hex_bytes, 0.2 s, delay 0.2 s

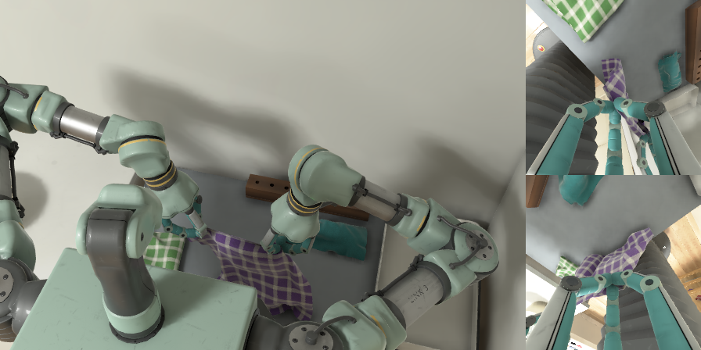R 38 998 671, -23 97 5, 3 6 -100, 0, tips 0 -8 142, 7 0 142, -8 3 143. L -127 1000 710, 31 95 -8, 29 -2 96, 0, tips 0 9 144, 2 -5 142, -7 -1 143. Camera 1205, 0 76 65, 100 0 0

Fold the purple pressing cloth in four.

83E764875800800800E788008008008008008008008008008358A5870800800800DE1800800800800800800800800800
